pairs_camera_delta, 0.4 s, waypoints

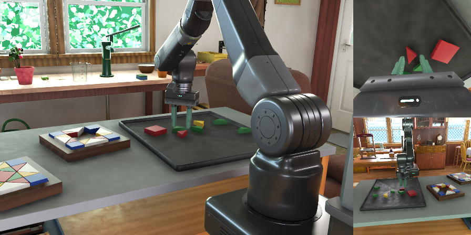R 17 23 1293, -3 96 26, -94 -11 32, 41. Base. Camera 1278, 2 -96 -26

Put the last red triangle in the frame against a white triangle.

position x=-1 y=+19 z=+6
